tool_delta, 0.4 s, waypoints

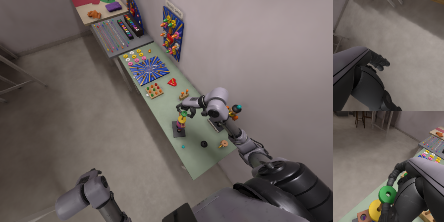R 104 604 250, -16 95 -27, -80 3 60, 18, tips 15 23 108, 23 69 109, 5 44 67, -12 42 59, -27 39 54. L -345 661 -111, -8 90 -43, 42 -36 -83, 96, tips 15 12 123, 26 -105 124, 5 -106 125, -16 -106 122, -40 -102 103. Base. Head -28 66. Camera 935, 0 91 41, 100 0 0

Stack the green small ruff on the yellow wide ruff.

R492501525500500500497t500502499i500497499m500500500r500500500l500500500 L500500500t500500500 B500500500
